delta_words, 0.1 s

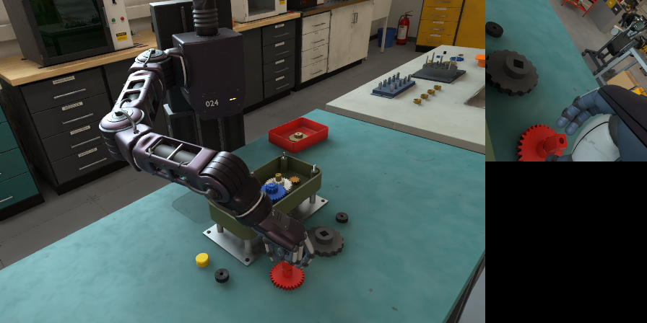R 50 470 447, 0 100 0, 98 0 -21, 30, tips 12 18 104, 20 60 105, 5 61 105, -8 34 55, -18 32 50. Camera 518, -3 51 86, 100 6 0

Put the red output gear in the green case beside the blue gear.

R down 22 close 6t500505500i499495500m500495500r500500500l500500500
